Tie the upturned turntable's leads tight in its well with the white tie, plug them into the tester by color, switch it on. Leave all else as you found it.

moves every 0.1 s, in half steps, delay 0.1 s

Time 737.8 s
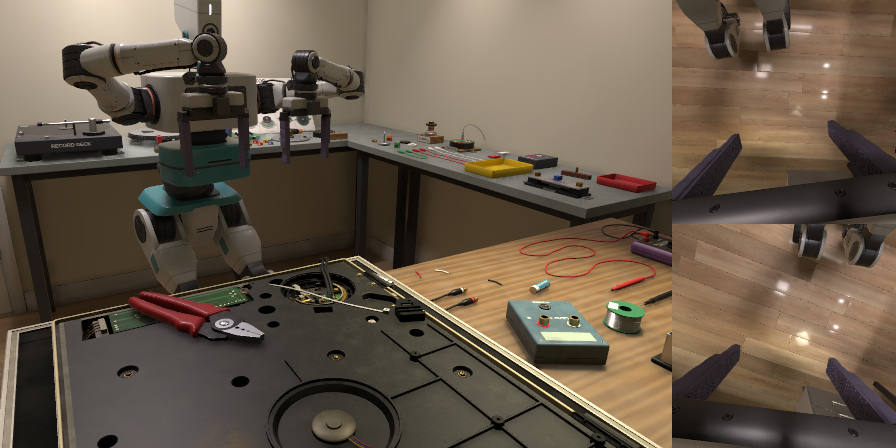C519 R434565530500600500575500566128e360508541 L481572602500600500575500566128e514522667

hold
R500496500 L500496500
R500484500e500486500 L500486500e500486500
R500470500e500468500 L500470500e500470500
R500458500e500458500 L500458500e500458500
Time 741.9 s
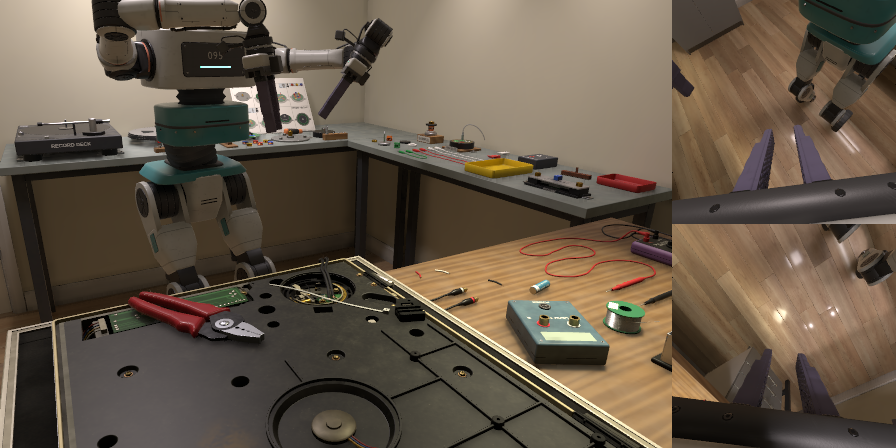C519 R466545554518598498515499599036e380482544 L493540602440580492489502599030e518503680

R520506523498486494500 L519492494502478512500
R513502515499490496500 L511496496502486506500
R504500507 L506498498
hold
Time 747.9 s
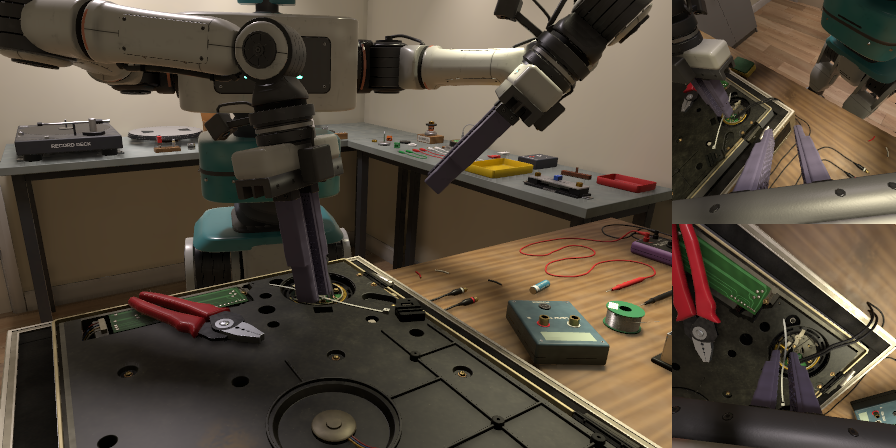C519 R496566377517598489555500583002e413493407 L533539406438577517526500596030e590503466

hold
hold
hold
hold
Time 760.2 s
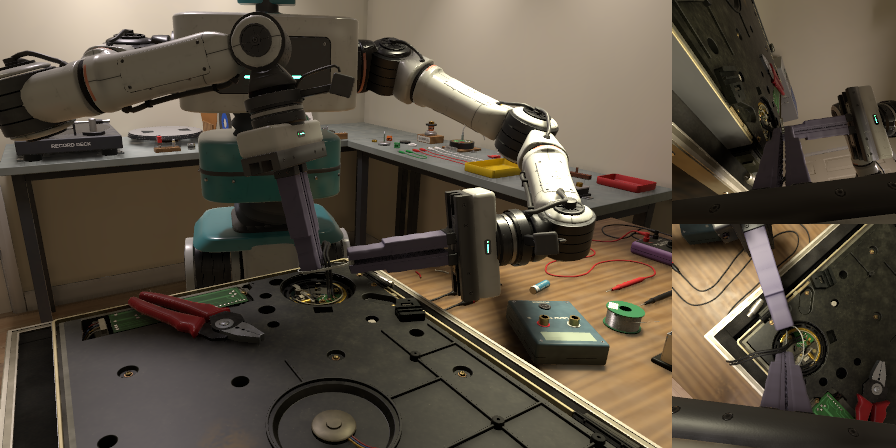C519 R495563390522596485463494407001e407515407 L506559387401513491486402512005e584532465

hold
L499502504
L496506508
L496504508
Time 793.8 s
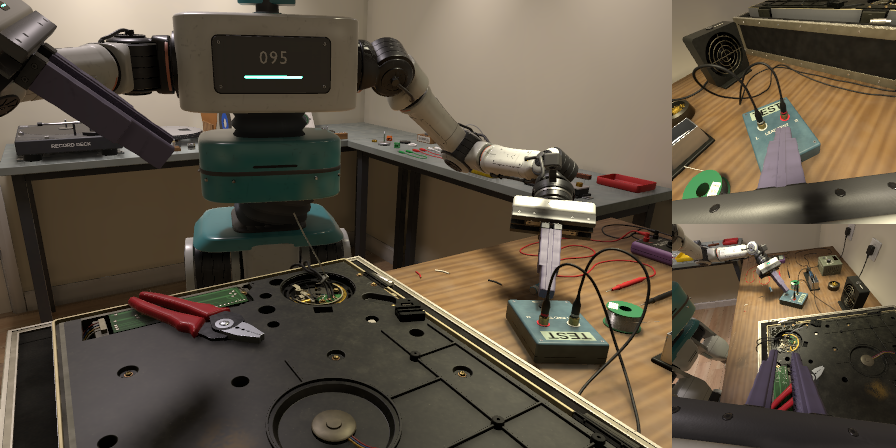C519 R461523367569564535531518407020e390509409 L584584422472557423406500534000e579552545

L514438538
L515438541
L514444540
L511458530
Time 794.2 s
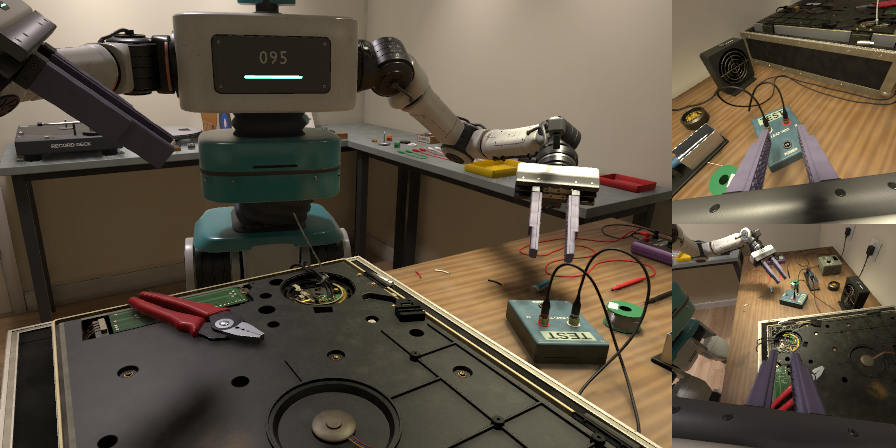C519 R461523367569564535531518407020e390509409 L587570430472557423406500534040e578548551

L506474519
L502488508
L501498502
hold
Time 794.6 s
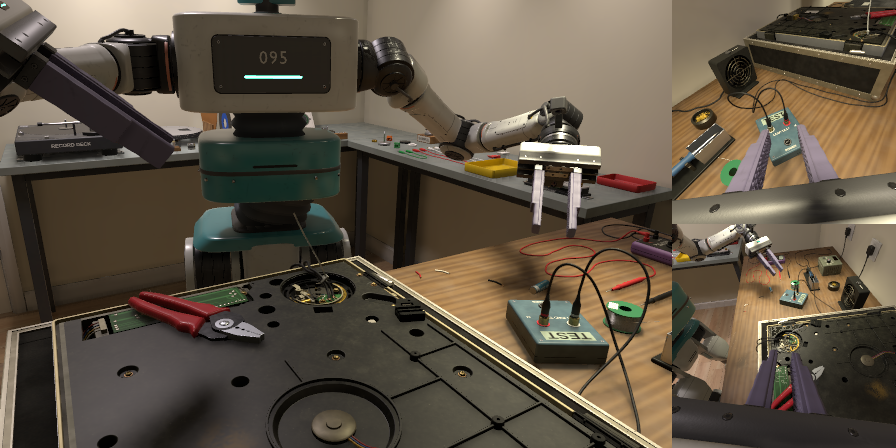C519 R461523367569564535531518407020e390509409 L588565434472557423406500534040e578548552

hold
L500500500
hold
hold
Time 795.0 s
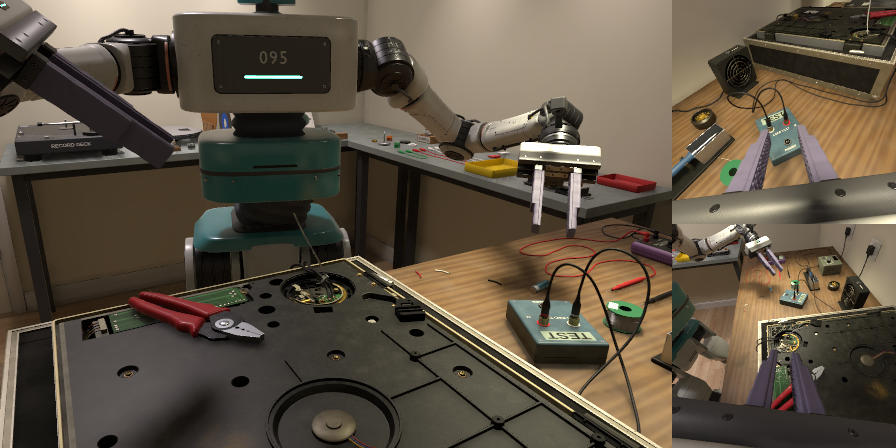C519 R461523367569564535531518407020e390509409 L588565434472557423406500534040e578548552

hold
hold
hold
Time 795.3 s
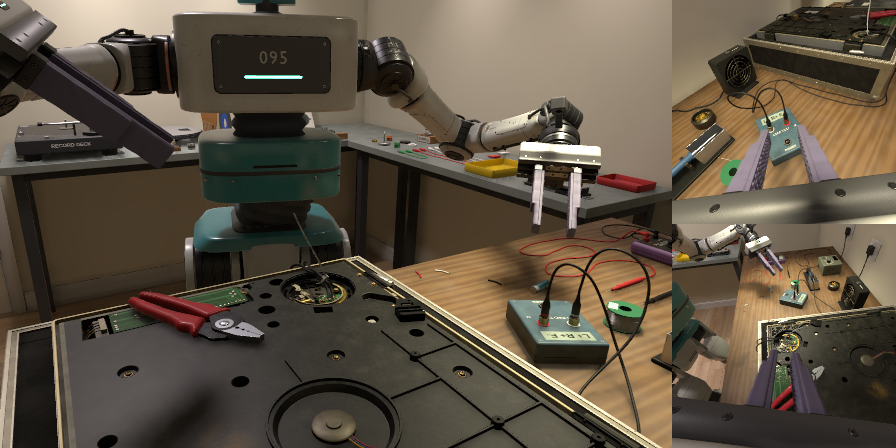C519 R461523367569564535531518407020e390509409 L588565434472557423406500534040e578548552

hold
hold
hold
hold
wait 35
done
